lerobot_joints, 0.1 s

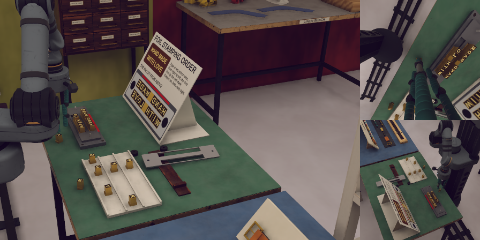R joints 25 -97 30 114 -11 43 -102, 305 257 60, 0 0 -100, 28 96 0, 36. Torso joints 741. Base. Camera 80 -1230 853, 37 81 -47, 91 -40 2
{"j1.pos": 24.6, "j2.pos": -97.0, "j3.pos": 29.5, "j4.pos": 113.8, "j5.pos": -11.1, "j6.pos": 42.8, "j7.pos": -102.5, "grip.pos": 28, "t1.pos": 741.0, "forward.pos": 0.0, "left.pos": 0.0, "turn_left.pos": 0.0}

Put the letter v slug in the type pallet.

{"j1.pos": 22.3, "j2.pos": -94.5, "j3.pos": 28.7, "j4.pos": 115.7, "j5.pos": -10.9, "j6.pos": 42.0, "j7.pos": -129.0, "grip.pos": 28, "t1.pos": 741.0, "forward.pos": 0.0, "left.pos": 0.2, "turn_left.pos": 0.0}
